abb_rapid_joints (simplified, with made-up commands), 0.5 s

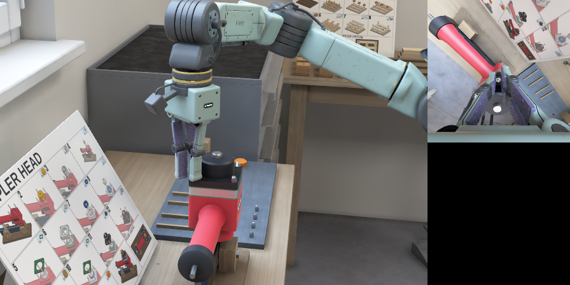R joints 25 111 -84 81 -69 98 27, 752 182 200, -1 1 -100, 54 -84 -1, 9. Torso joints 600. Base. Camera 842 1219 628, -11 -93 -34, -99 11 3
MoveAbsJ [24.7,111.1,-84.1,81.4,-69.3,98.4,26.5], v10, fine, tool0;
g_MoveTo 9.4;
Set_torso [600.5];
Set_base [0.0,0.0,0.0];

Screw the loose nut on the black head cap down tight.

MoveAbsJ [24.1,109.2,-81.7,81.8,-71.8,100.6,-1.3], v20, fine, tool0;
g_MoveTo 14.7;
Set_base [0.1,0.0,0.0];
